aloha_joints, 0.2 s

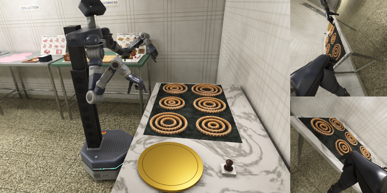R joints 92 26 -56 129 41 -103 -8, 354 -343 90, 0 0 -100, 100 0 0, 72, tips 15 -12 123, 15 105 124, 6 44 75, -10 40 66, -21 38 60. L joints 56 60 -58 101 83 -84 -66, 501 191 156, 45 0 -89, 0 100 0, 72, tips 15 12 123, 15 -105 124, 6 -43 75, -10 -40 66, -21 -38 60. Torso joints 573. Base. Camera 431 -1528 617, -2 90 -43, 100 0 -5
[0.979, 1.051, -1.007, 1.758, 1.448, -1.460, -1.160, 0.75, 0.015, 0.012, 0.123, 0.015, -0.105, 0.124, 0.006, -0.043, 0.075, -0.010, -0.040, 0.066, -0.021, -0.038, 0.060, 1.613, 0.451, -0.980, 2.257, 0.720, -1.795, -0.141, 0.75, 0.015, -0.012, 0.123, 0.015, 0.105, 0.124, 0.006, 0.044, 0.075, -0.010, 0.040, 0.066, -0.021, 0.038, 0.060, 0.573, 0.000, 0.000, 0.000]

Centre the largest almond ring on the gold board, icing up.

[0.979, 1.051, -1.008, 1.760, 1.448, -1.461, -1.157, 0.74, 0.015, 0.012, 0.123, 0.016, -0.106, 0.124, 0.006, -0.044, 0.075, -0.010, -0.040, 0.066, -0.021, -0.039, 0.060, 1.615, 0.450, -0.980, 2.257, 0.722, -1.796, -0.143, 0.74, 0.015, -0.012, 0.123, 0.016, 0.106, 0.124, 0.006, 0.044, 0.075, -0.010, 0.040, 0.066, -0.021, 0.039, 0.060, 0.573, 0.049, -0.008, -0.039]
